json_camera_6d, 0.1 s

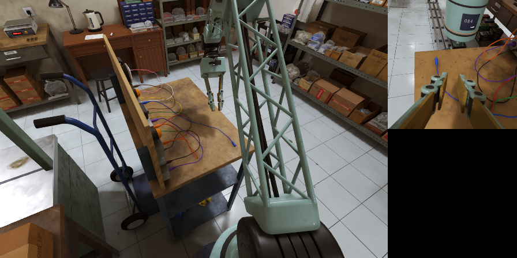R 116 -117 939, 10 100 -1, -99 10 -12, 24. Camera 1585, 0 -69 -73
{"arm": {"position": [0.116, -0.117, 0.939], "rotation": [0.115, -0.019, -0.993, -0.989, 0.096, -0.116], "gripper": 0.024}}

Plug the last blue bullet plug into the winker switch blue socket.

{"arm": {"position": [0.144, -0.089, 0.953], "rotation": [0.196, -0.001, -0.981, -0.961, 0.200, -0.193], "gripper": 0.024}}
